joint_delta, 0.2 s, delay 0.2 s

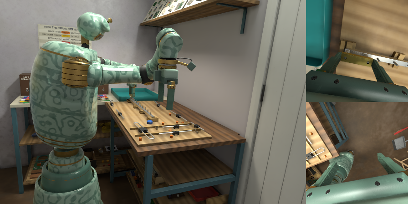R joints 97 -24 59 114 8 163 15, 412 -390 271, 0 0 -100, 0 -100 0, 110. L joints 114 86 -113 76 122 -96 28, 416 634 91, 0 0 -100, 17 -99 0, 83. Torso joints 249. Base. Camera 207 -1095 440, 22 95 -23, 98 -21 6

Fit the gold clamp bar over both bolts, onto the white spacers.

L486496495495496522489490 B500500500
